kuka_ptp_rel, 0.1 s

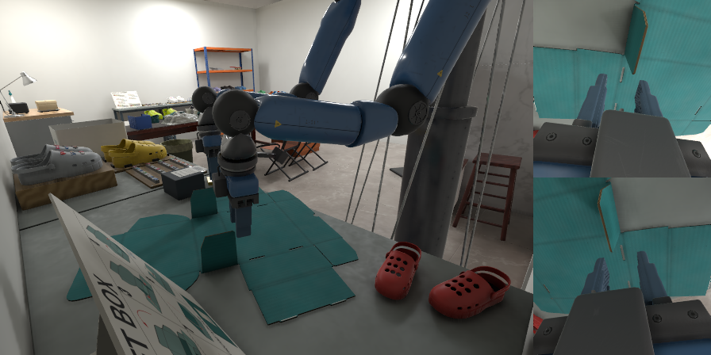R joints -4 21 79 9 -99 5, 563 -143 115, 1 16 -99, 1 -99 -16, 38. L joints -2 20 80 10 -99 4, 560 160 114, 1 -17 -99, 1 -99 17, 38. Torso joints 779. Base. Camera 655 641 387, -29 -89 -34, -95 32 -4

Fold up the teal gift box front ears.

R: PTP_REL {A1 2.02, A2 -1.70, A3 1.16, A4 -0.40, A5 0.20, A6 -2.16}
L: PTP_REL {A1 1.90, A2 -1.61, A3 1.04, A4 -0.72, A5 0.23, A6 -2.07}
L: GRIP(38.7)
